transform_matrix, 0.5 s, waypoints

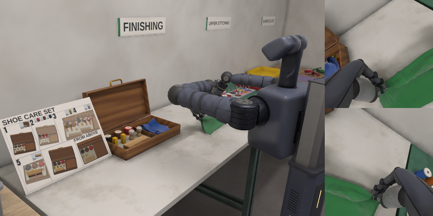R 650 -187 72, -28 4 -96, 93 26 -26, 0, tips 16 42 125, 25 49 125, 7 50 125, -10 43 56, -22 42 50. L 566 -8 71, -20 -20 -96, -90 -34 26, 0, tips 15 -39 124, 24 -47 125, 6 -49 124, -10 -43 56, -22 -42 51. Base. Camera -630 1065 680, 79 -52 -33, -55 -84 3
right matrix: -0.234 0.930 -0.284 0.650 0.966 0.256 0.042 -0.187 0.112 -0.264 -0.958 0.072; gripper: 0.000; thumb: 0.016 0.042 0.125; index: 0.025 0.049 0.125; middle: 0.007 0.050 0.125; ring: -0.010 0.043 0.056; little: -0.022 0.042 0.050
left matrix: 0.374 -0.905 -0.204 0.566 -0.920 -0.335 -0.201 -0.008 0.114 0.263 -0.958 0.071; gripper: 0.000; thumb: 0.015 -0.039 0.124; index: 0.024 -0.047 0.125; middle: 0.006 -0.049 0.124; ring: -0.010 -0.043 0.056; little: -0.022 -0.042 0.051
base: 0.000 0.000 0.000

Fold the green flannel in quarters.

right matrix: -0.235 0.930 -0.282 0.667 0.966 0.256 0.042 -0.178 0.111 -0.263 -0.958 0.074; thumb: 0.020 0.080 0.103; index: 0.018 0.031 0.116; middle: 0.004 0.032 0.114; ring: -0.011 0.043 0.056; little: -0.021 0.041 0.051
left matrix: 0.374 -0.905 -0.203 0.584 -0.920 -0.336 -0.201 0.001 0.113 0.262 -0.958 0.074; gripper: 0.001; thumb: 0.020 -0.077 0.103; index: 0.017 -0.030 0.116; middle: 0.004 -0.033 0.114; little: -0.021 -0.042 0.051
base: 0.000 0.000 -0.001
